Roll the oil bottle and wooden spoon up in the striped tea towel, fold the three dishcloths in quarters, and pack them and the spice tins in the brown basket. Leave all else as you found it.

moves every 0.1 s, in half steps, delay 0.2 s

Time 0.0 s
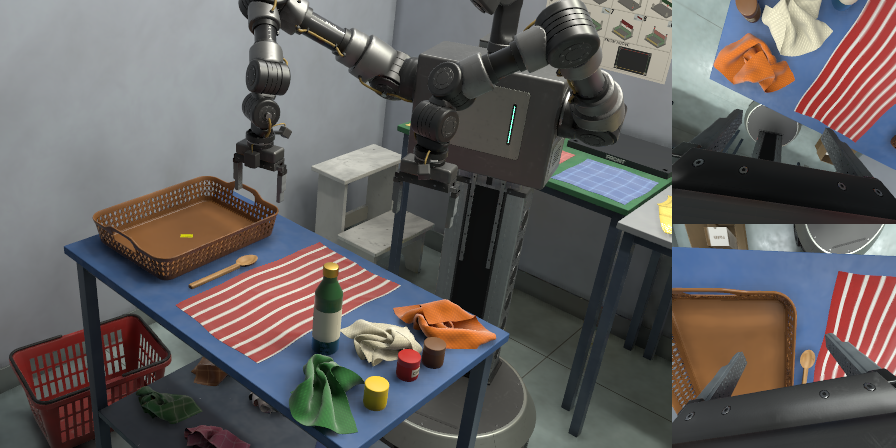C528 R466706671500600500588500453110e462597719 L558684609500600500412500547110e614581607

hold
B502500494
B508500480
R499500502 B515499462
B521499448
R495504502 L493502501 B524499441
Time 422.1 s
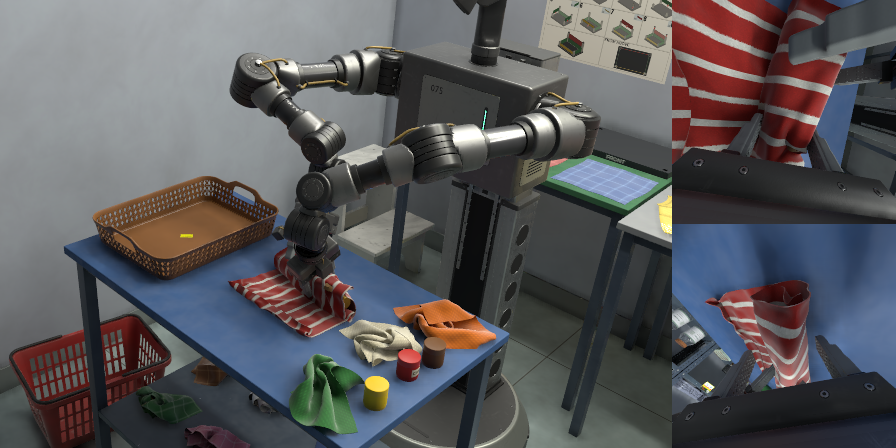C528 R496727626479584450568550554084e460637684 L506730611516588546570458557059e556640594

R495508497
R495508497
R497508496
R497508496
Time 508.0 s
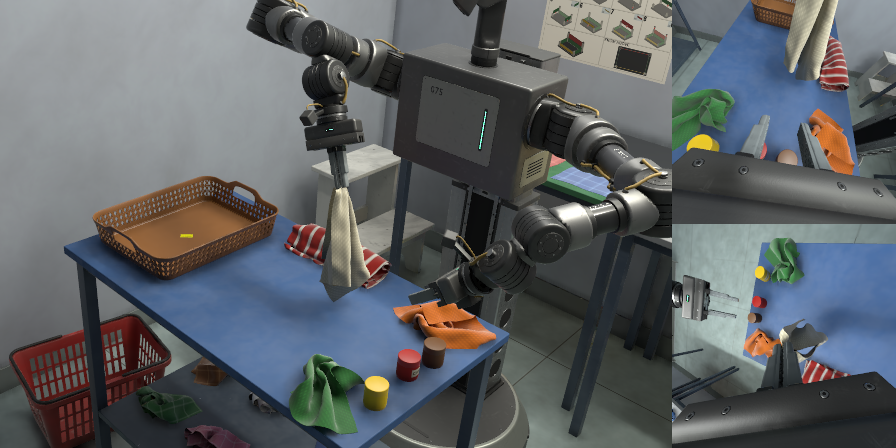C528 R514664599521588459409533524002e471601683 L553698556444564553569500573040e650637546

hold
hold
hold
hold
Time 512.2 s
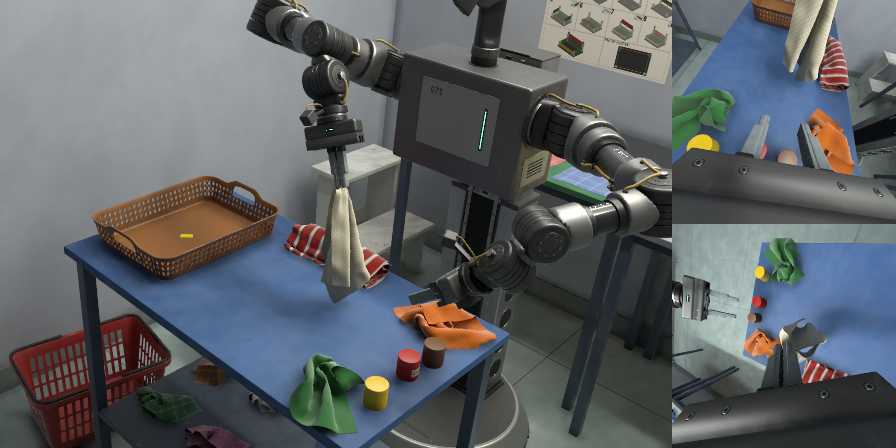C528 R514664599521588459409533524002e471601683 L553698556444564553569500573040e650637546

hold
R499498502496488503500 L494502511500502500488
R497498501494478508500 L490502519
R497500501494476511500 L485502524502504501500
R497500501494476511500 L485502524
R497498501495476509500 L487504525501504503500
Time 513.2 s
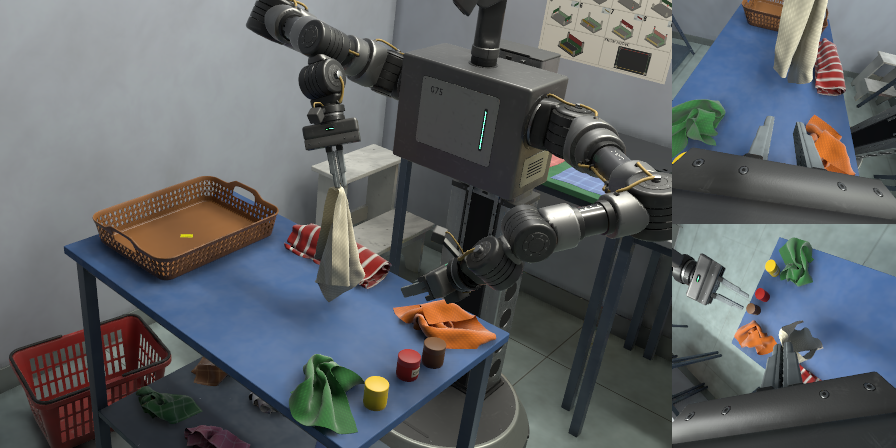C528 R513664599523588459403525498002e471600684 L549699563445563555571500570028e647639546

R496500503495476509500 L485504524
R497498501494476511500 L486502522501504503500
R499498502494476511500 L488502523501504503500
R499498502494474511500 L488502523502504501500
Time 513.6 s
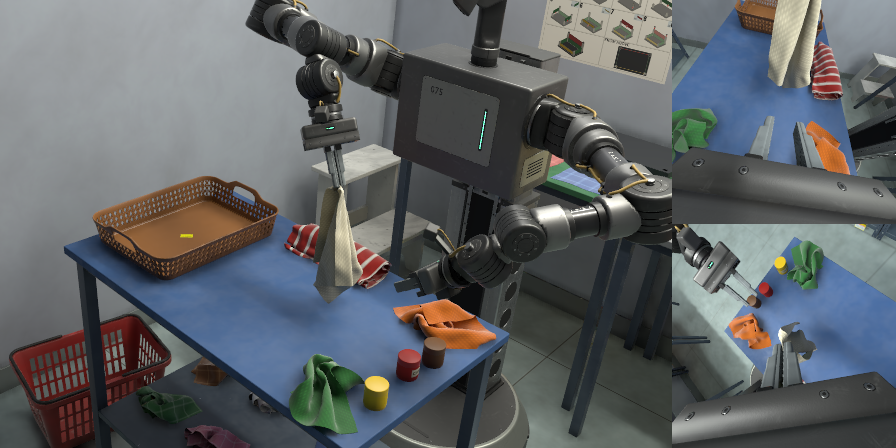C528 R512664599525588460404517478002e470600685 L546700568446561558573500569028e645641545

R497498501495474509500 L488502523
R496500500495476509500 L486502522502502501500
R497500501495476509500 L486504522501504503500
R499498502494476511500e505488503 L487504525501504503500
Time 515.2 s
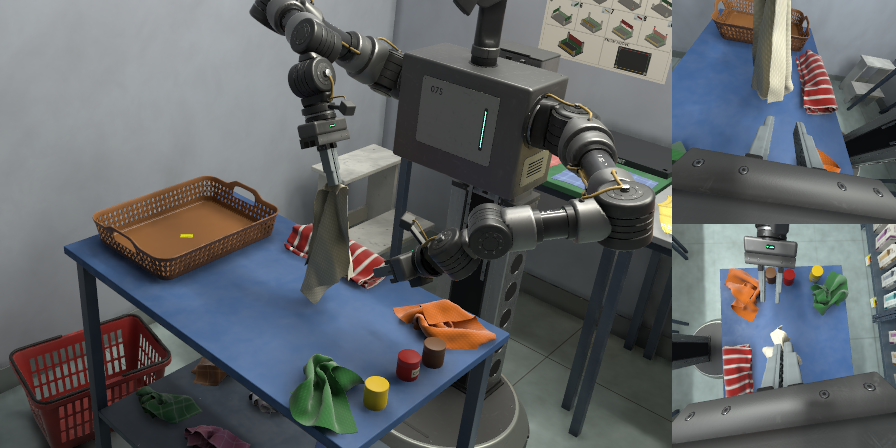C528 R510663600527589465445484418002e473595686 L537702583449558564578500562028e635644545

R497500501495476509500
R497500501494476511500
R496498503494476511500
R499498502497486505500
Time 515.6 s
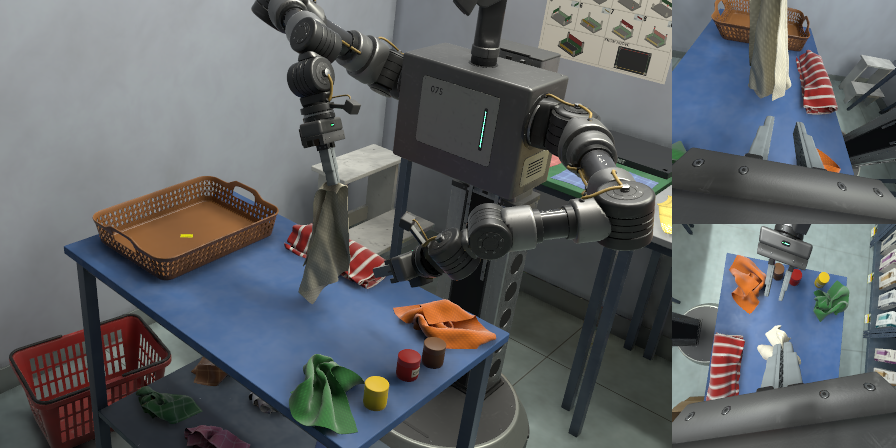C528 R509663600527590466462478410002e474593686 L537702583449558564578500562028e635644545

hold
hold
hold
hold
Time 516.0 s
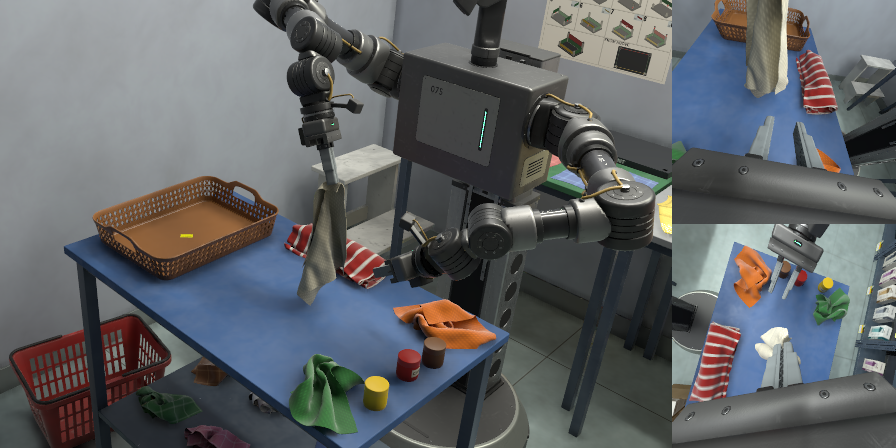C528 R509663601527590467473474407002e475592686 L537702583449558564578500562028e635644545

hold
hold
hold
hold
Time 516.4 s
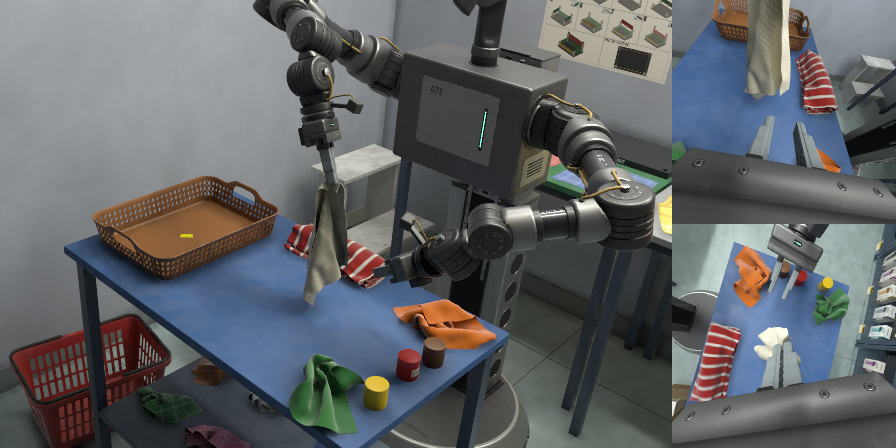C528 R509663600527590467473474407002e475592686 L537702583449558564578500562028e635644545

hold
hold
hold
hold
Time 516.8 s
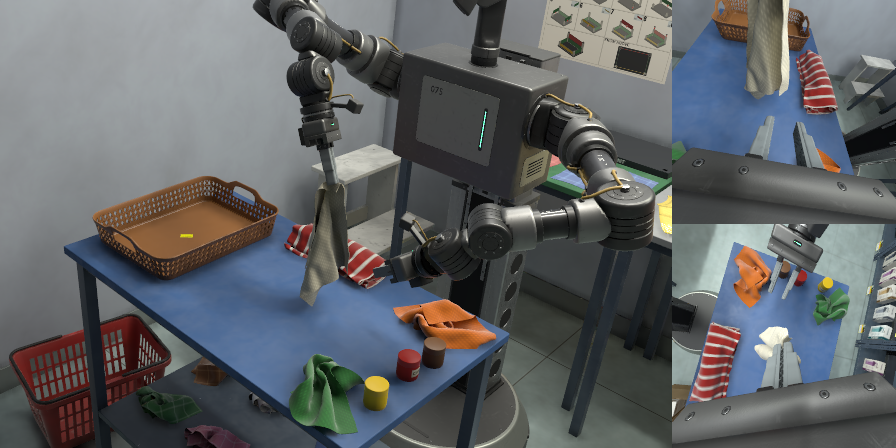C528 R509663600527590467473474407002e475592686 L537702583449558564578500562028e635644545

hold
R499500502500498500500
hold
hold
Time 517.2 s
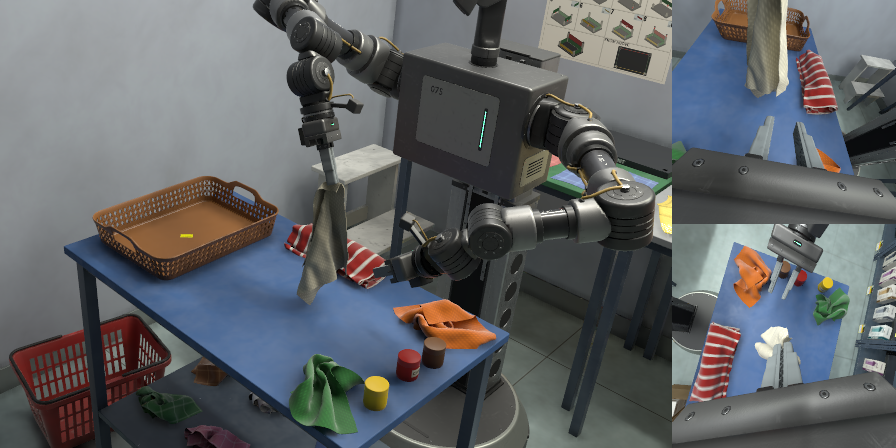C528 R509663600527590467473474407002e475592686 L537702583449558564578500562028e635644545

hold
hold
hold
hold
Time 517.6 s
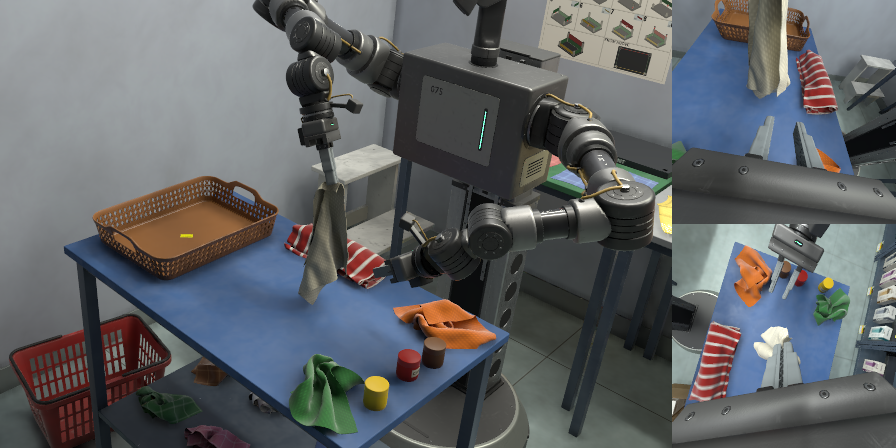C528 R509663601527590467474474407002e475592686 L537702583449558564578500562028e635644545

hold
hold
hold
hold
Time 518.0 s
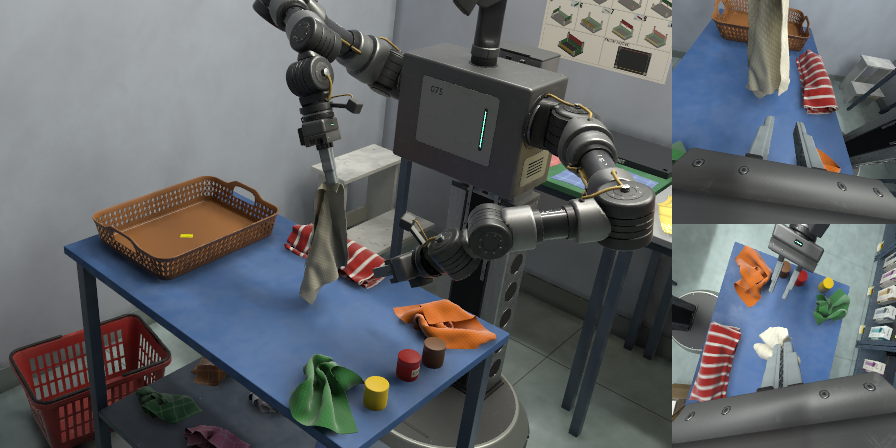C528 R509663601527590467474474407002e475592686 L537702583449558564578500562028e635644545

hold
hold
hold
hold
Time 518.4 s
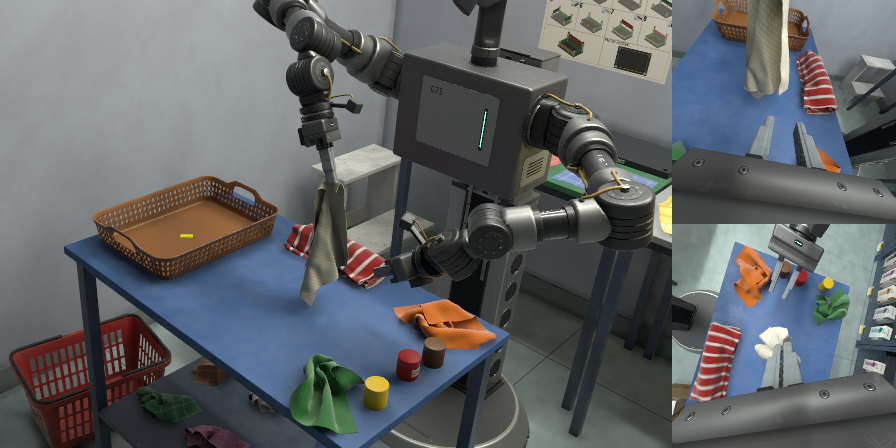C528 R509663601527590467474474407002e475592686 L537702583449558564578500562028e635644545

L485504510506510506500
L471510521511518508500
L464514524514522508500
L464512524514522508500
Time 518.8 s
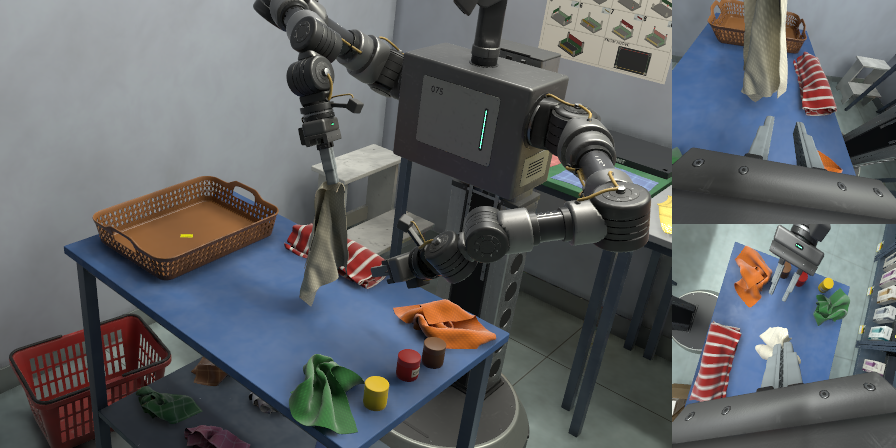C528 R509663601527590467474474407002e475592686 L535703584451555568581500558028e634645545

L466512525514524508500
L467510523512524507500
L468510521512522507500
L467512523512520507500
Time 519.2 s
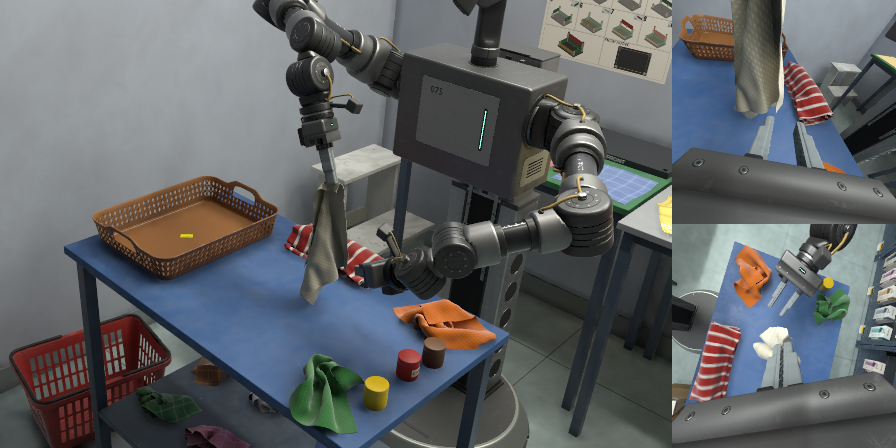C528 R509663601527590467474474407002e475592686 L527705589461544581590499543028e620650547

L476512523509512505500
L488510523
L494508524
L494508524
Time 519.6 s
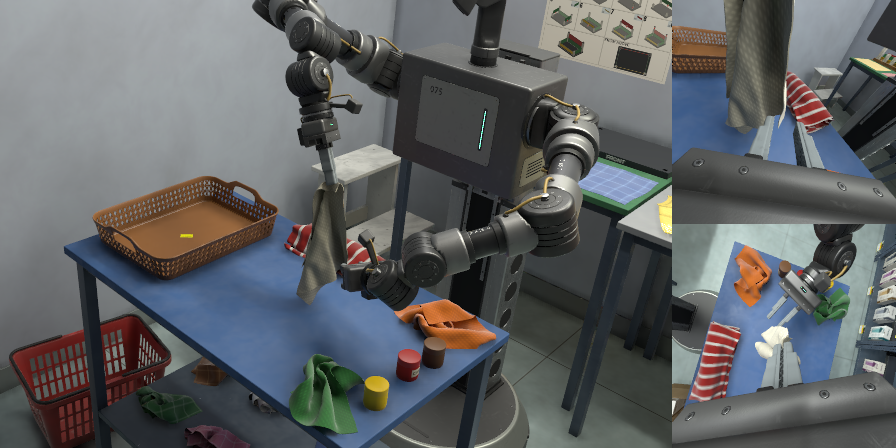C528 R509663601527590467474474407002e475592686 L522708594470537588595500532028e606653552

L492510523
R500500500 L490510522
L492510523
L493508521
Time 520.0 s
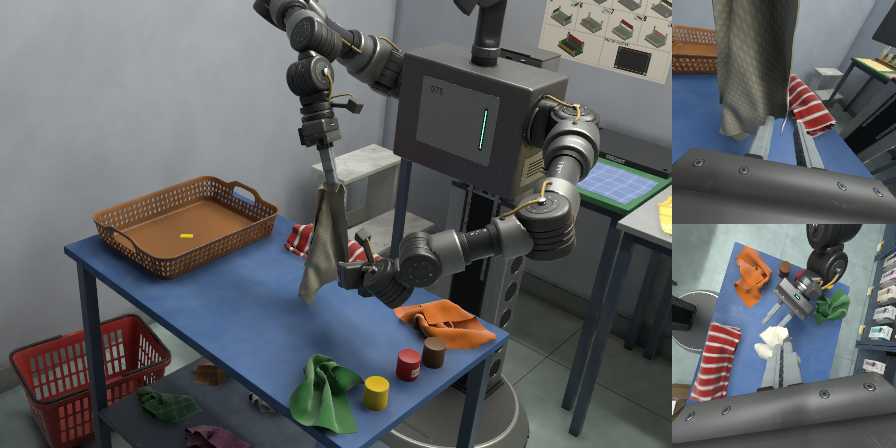C528 R509663601527590467474474407002e475592686 L520710599470537588595500532028e605655553

L497504514
hold
hold
hold
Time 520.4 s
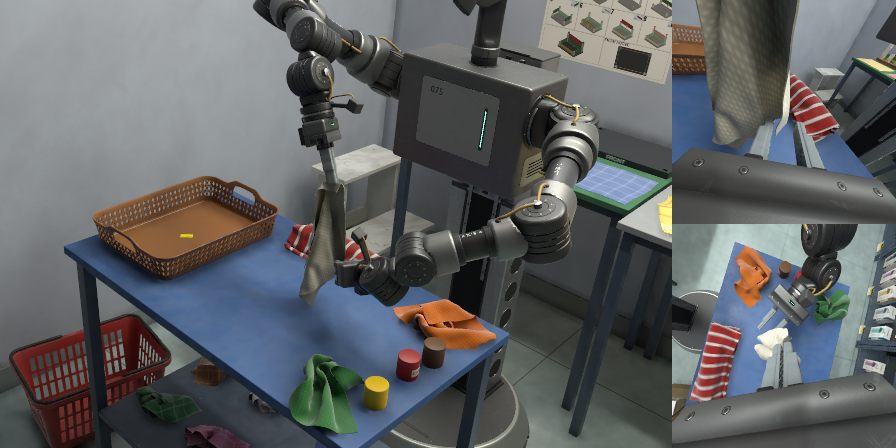C528 R509663601527590467474474407002e475592686 L519711603470537588595500532028e603657553

hold
hold
hold
hold
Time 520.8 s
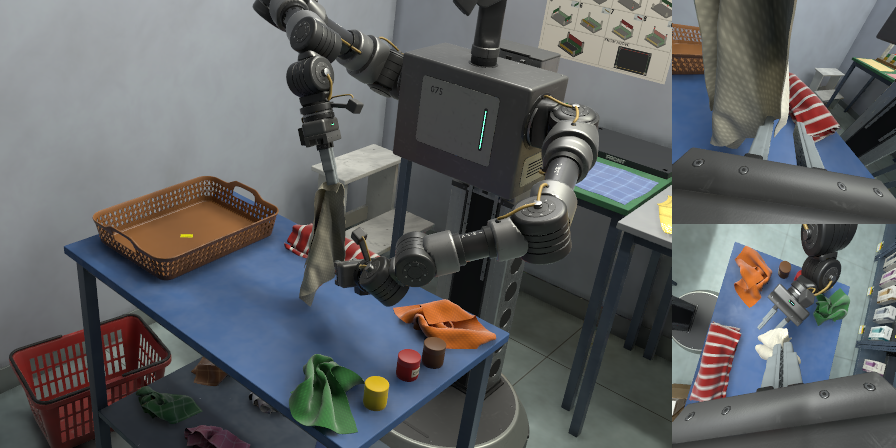C528 R509663601527590467474474407002e475592686 L519711603470537588595500533028e604657553

hold
hold
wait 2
L500508500
L499516502
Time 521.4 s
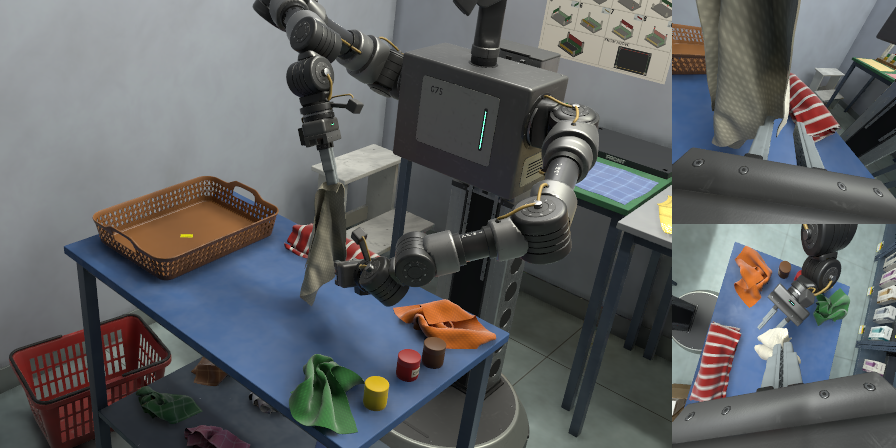C528 R509663601527590467474474407002e475592686 L519711603470537588595500533028e604657553

L499514502
hold
hold
hold
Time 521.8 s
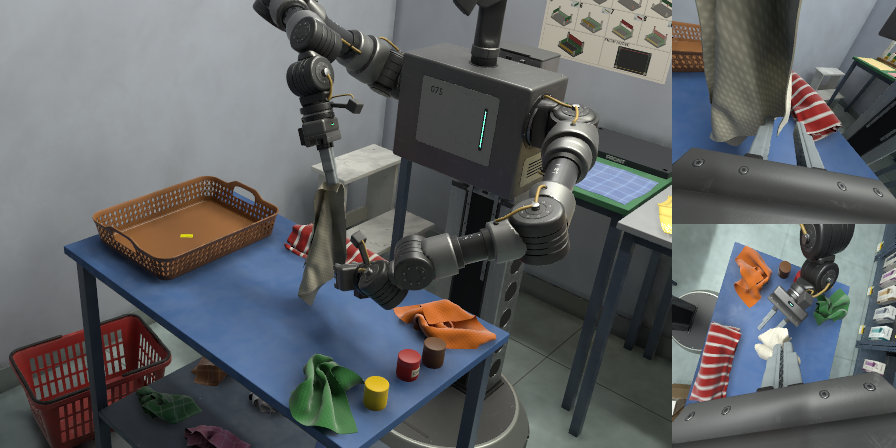C528 R509663601527590467474474407002e475592686 L519713603470537588595500533028e603659554

L502500501500500500472
hold
hold
hold
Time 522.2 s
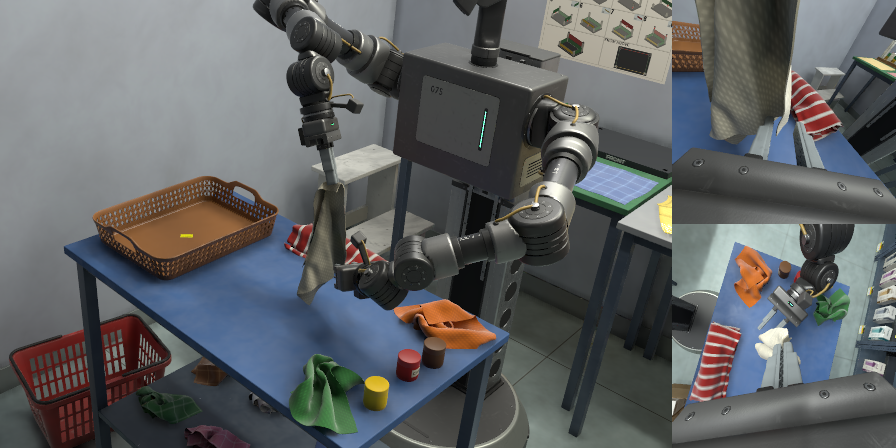C528 R509663601527590467474474407002e475592686 L519714603470537588595500533025e603659554

hold
hold
hold
hold
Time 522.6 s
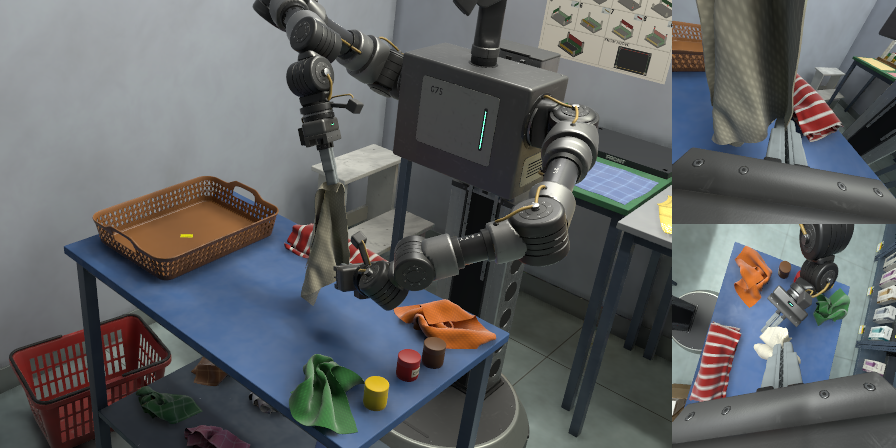C528 R509663601527590467474474407002e475592686 L519714603470537588595500533002e603659554

hold
hold
hold
hold
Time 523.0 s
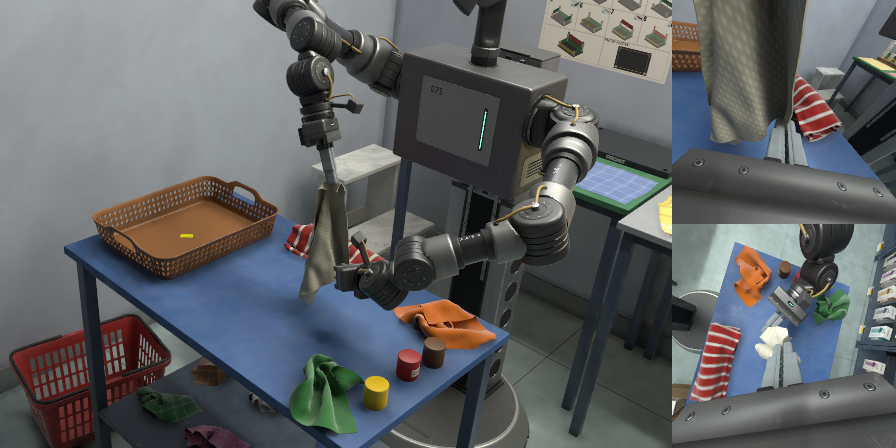C528 R509663601527590467474474407002e475592686 L519714603470537588595500533002e603659554

hold
hold
hold
hold
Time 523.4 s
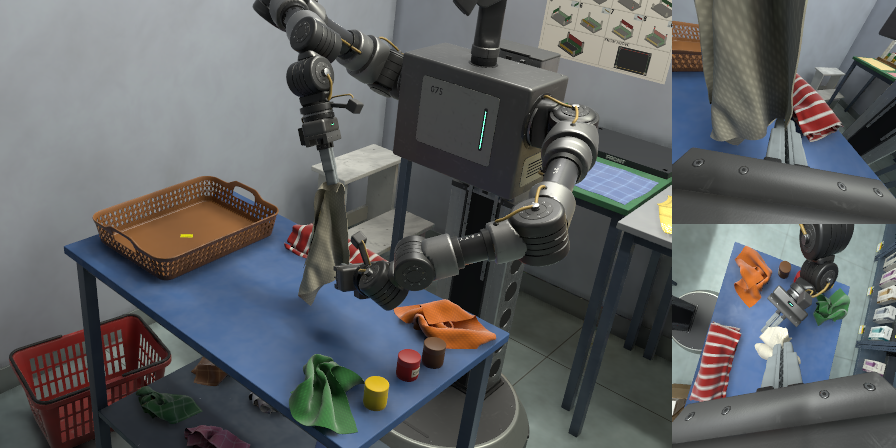C528 R509663601527590467474474407002e475592686 L519714603470537588595500533002e603659554

hold
R498500499 L500498500
R497500489499502502500 L506490501498490492500
R496500482 L511480501495482484500
R496498478498502504500 L516476500496478482500
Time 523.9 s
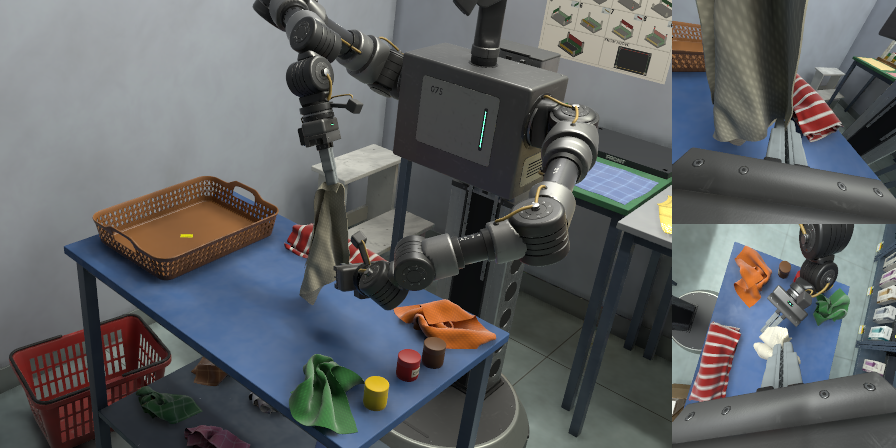C528 R509663600527590467474474407002e475592686 L519713603469537588594500533002e603659554

R497498476498502504500 L516474500496476482500e546482482
R494500477498502504500 L515476501496476482500
R492500477498502504500 L512474502496476482500
R492500477496502503500 L512476502497476480500
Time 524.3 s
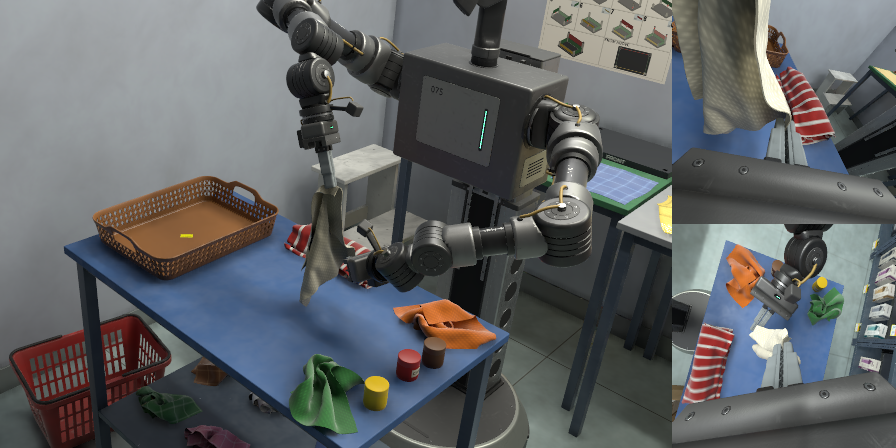C528 R508663595524591466473472408002e477592682 L522708603461545580586489549002e612656550

R493500478 L515476501495476479500
R494500477499502502500 L515476501494478481500
R494500477498502504500 L513476500494478481500
R494500477498502504500 L512476502496478482500
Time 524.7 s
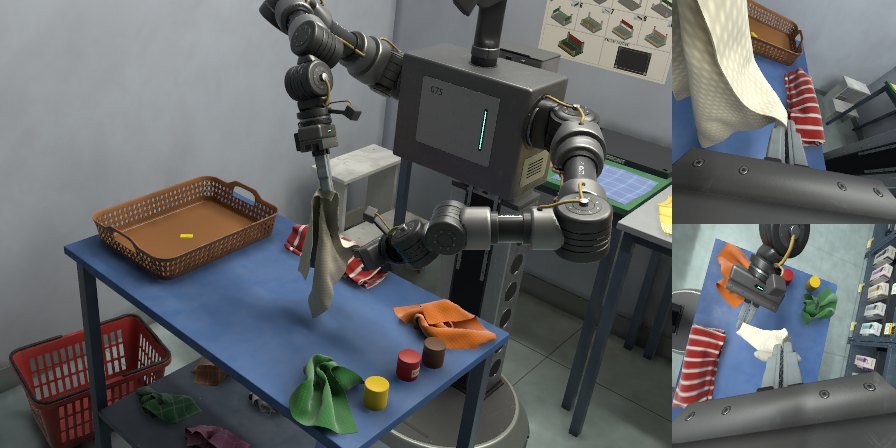C528 R506663590523590464472471409002e479593679 L525703603454554571574479564002e619653548

R494500477498502504500 L513476500496476482500
R494498477498502504500 L512476502497476480500
R493500478498504504500 L512476502497476480500
R494506481 L511474501497476480500
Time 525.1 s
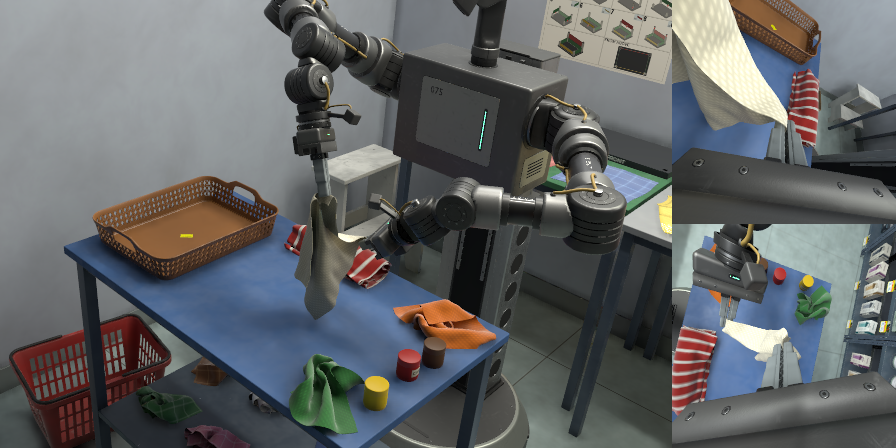C528 R505663585520591463471469409002e482593675 L528698603451562560558472577002e623647547

R493510483499502502500 L508472502500476479500
R494512481 L505470503501476480500
R496512482498500504500 L505470503501476480500
R495512484 L506470501501476480500
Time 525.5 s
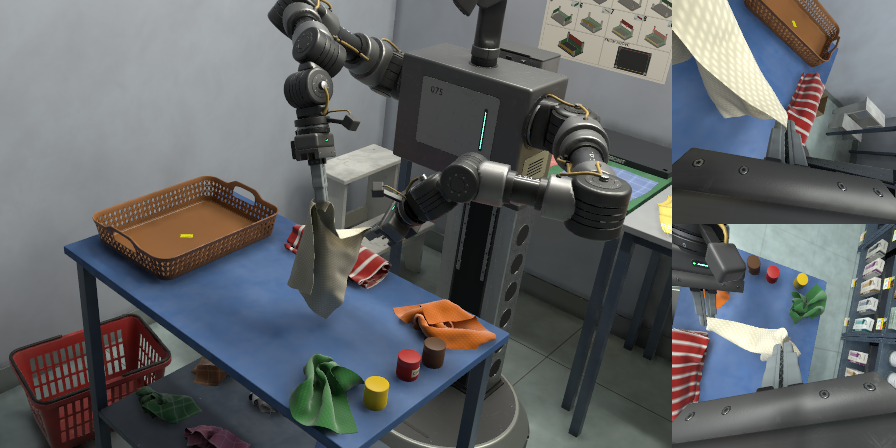C528 R504665581518591462470468410002e484594672 L530692604450570551538465586002e623641546

R495512484500502504500 L506470501501476480500e485452508
R495514484 L505470503501476480500
R495512484499502502500 L504470502501474480500
R493512483499502502500 L504472500501476480500
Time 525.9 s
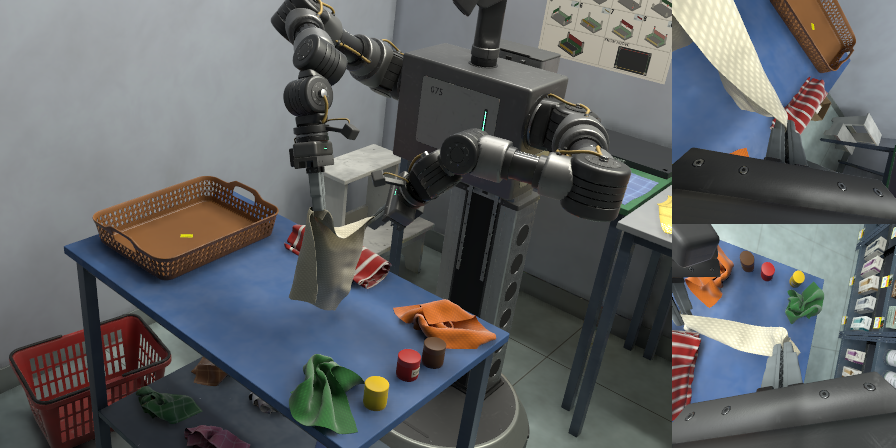C528 R503667577515591462470467410002e486596668 L531686604453577543516460590002e621632547

R493512483498502504500 L506470501501476480500
R495512484 L506470501501476480500
R495512484500500504500 L505470503501474480500
R496514482 L505470503501474480500
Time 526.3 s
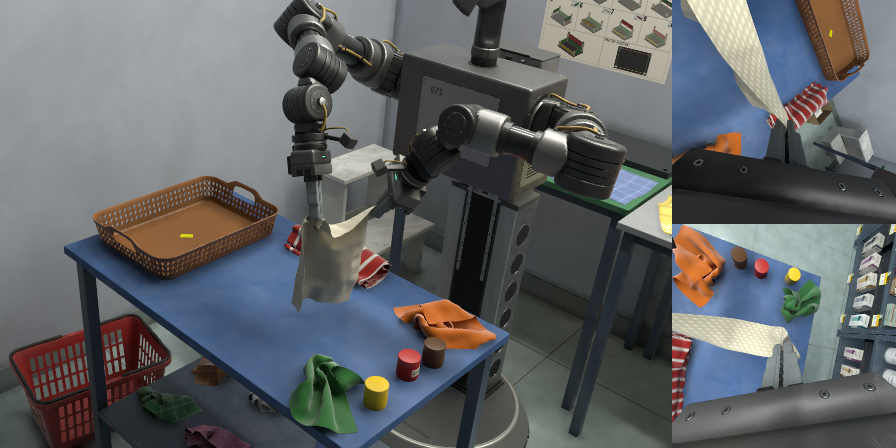C528 R501670573513591461470466411002e488598665 L532679604457583535493458591002e617623549

R495512484499502502500 L506472501501478482500
R497506489 L503482499501486489500
R499502497
hold
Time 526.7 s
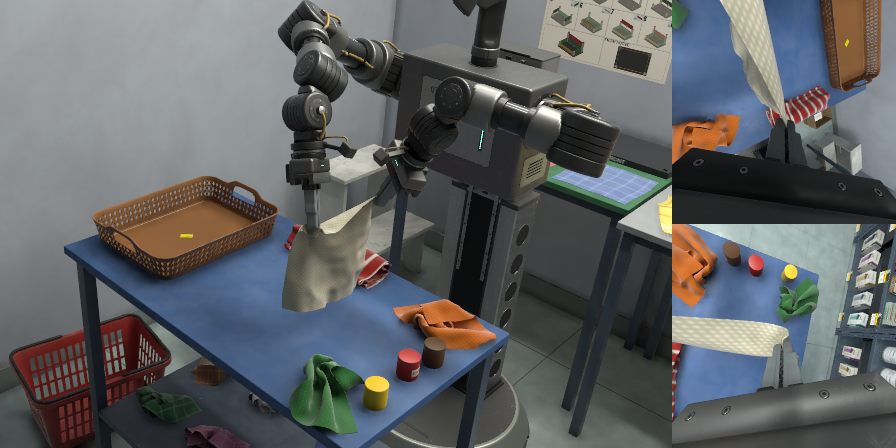C528 R500673570512591461470466411002e491601661 L533673604463588529472460587002e613615553

hold
hold
hold
hold
